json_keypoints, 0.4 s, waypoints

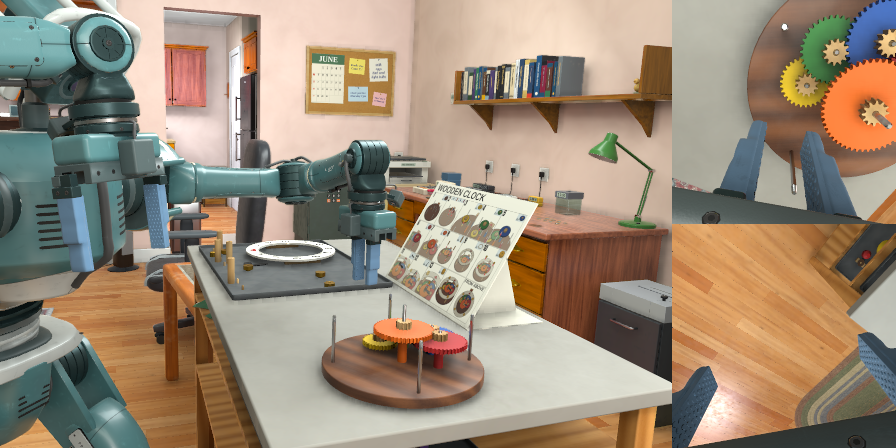R 364 -199 283, 12 0 -99, 0 100 0, 110. L 487 271 153, 1 0 -100, 82 -57 0, 28. Base. Camera 794 -694 424, -35 92 -17, 93 36 3
{"right": {"points": [348.7, -199.8, 401.8, 363.6, -264.3, 282.4, 363.4, -134.3, 282.9]}, "left": {"points": [485.8, 270.3, 273.3, 506.4, 257.0, 153.4, 467.0, 284.5, 153.2]}, "base": [0.0, 0.0, 0.000]}

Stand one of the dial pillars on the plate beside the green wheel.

{"right": {"points": [348.6, -199.6, 401.8, 363.5, -264.3, 282.6, 363.3, -134.3, 283.0]}, "left": {"points": [348.6, 363.3, 266.8, 369.1, 350.3, 146.8, 328.8, 376.5, 146.7]}}
